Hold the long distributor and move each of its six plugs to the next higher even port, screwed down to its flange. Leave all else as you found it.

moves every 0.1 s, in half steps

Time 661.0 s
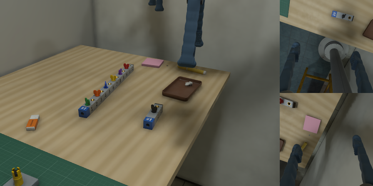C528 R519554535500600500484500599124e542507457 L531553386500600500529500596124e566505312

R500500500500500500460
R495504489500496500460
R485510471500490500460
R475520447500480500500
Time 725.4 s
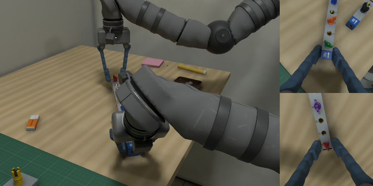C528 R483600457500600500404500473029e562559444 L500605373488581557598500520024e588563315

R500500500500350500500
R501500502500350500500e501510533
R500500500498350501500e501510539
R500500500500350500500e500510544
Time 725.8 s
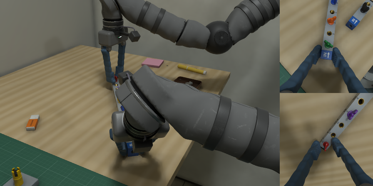C528 R483600457500600501455500411029e562560448 L500605373488581557598500520024e588563315

R500500500498350501500
R502500499500350500500
R501500502499350498500
R500500500499350498500
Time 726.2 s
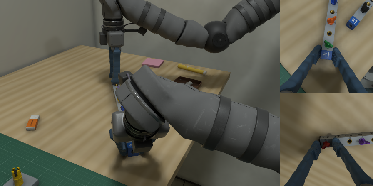C528 R483600457500600501537501407029e562561455 L500605373488581557598500520024e588563315

R500500500498350499500e497498557
R500500500498350501500e498498559
R502500499498350501500
R500500500498358501500
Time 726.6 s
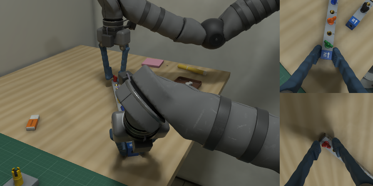C528 R483600457500600501594501465029e562561464 L500605373488581557598500520024e588563315

R500500500498396499500
hold
R500500500
R500500500500496500471
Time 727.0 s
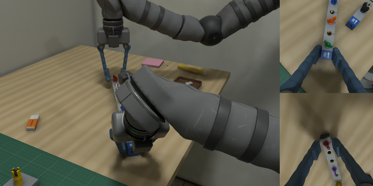C528 R483600457500600500599500510029e561560469 L500605373488581557598500520024e588563315

hold
hold
R500500500500500500500
hold
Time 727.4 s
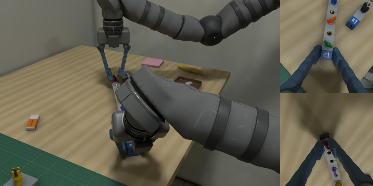C528 R483600457500600500599500510005e561560469 L500605373488581557598500520024e588563315

hold
hold
hold
R500498500500546500500
R500498500500592500500
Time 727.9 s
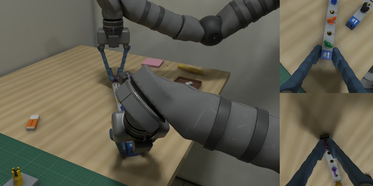C528 R483600457500600500600500506005e561560468 L500605373488581557598500520024e588563315

R500500500500632500500
R501500498500646500500
R502500499500648500500
R502500499500650500500
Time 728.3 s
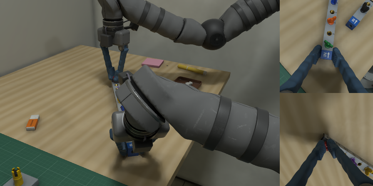C528 R483600457500600500577500436005e562561460 L500605373488581557598500520024e588563315

R500500500500650500500
R499500498502650499500e498494451
R499498498502650499500e500492456
R499498498502650499500
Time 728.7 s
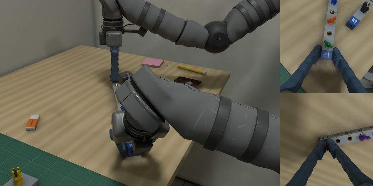C528 R483600457500600500504500400005e562561452 L500605373488581557598500520024e588563315

R499500498500650500500
R500500500500648500500
R502500499500648500500e499492469
R501498498500650500500e499492473
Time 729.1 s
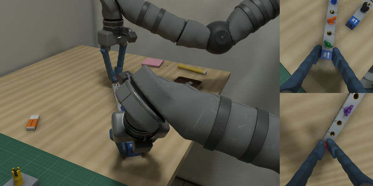C528 R483600457500600500428500430005e562559445 L500605373488581557598500520024e588563315

R499498498500650500500e498492478
R499498498500650500500e498490478
R499500498500650500500e498490480
R499500498500650500500e499492482
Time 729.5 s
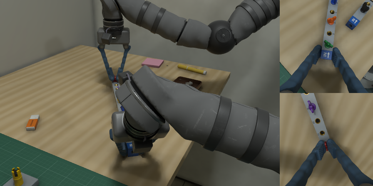C528 R483600457500600500400500507005e562558442 L500605373488581557598500520024e588563315

R499500498500650500500e498492484
R499498498500650500500e498492486
R499498498500650500500
R499498498500650500500
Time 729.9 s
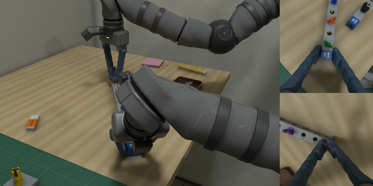C528 R483600457500600500438500579005e561557439 L500605373488581557598500520024e588563315

R499500498500650500500
R499500498498650501500
R500500500500650500500e500496494
R500498500500650500500e501498496
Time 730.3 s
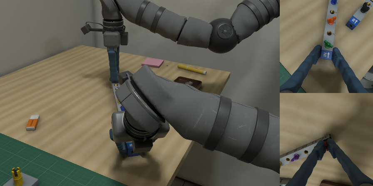C528 R483600457500600500517500599005e561556437 L500605373488581557598500520024e588563315

R500498500500650500500
R500498500500642500523
R499500498500602500500
R500500500500558500500
